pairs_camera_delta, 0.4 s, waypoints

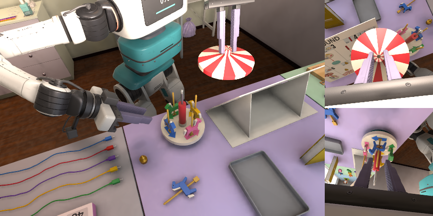R -57 24 571, 68 17 71, -48 -63 61, 32. L 205 -187 568, 12 90 41, -99 14 -1, 25. Base. Camera 629, -9 -66 -75

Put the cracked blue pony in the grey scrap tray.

R: position x=+36 y=-17 z=+11 | L: position x=+25 y=-12 z=+8 rotation rx=+0.2 ry=+0.1 rz=-0.2 grip=-25 | base forward=+0 left=+0 turn_left=+0.0
